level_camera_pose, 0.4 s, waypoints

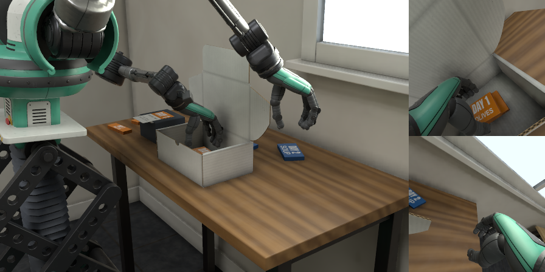R 189 325 1000, 0 100 1, 99 0 13, 34, tips 15 22 124, 21 72 125, 4 72 125, -13 73 122, -28 75 109. L -13 455 1213, 0 100 0, -88 0 -48, 72, tips 15 -2 125, 21 -89 125, 4 -88 126, -12 -89 122, -27 -89 109. Base. Camera 1298, -1 33 94, 100 2 0
R547581500500600501599500513034t500500500i500500500m500500500r500500500l500500500 L497614553500600500412500452072t500500500i500500500m500500500r500500500l500500500 B500500500

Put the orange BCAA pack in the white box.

Ri500501500r500501500 L485601565501600501406501465068t500497500i500501500l500501500
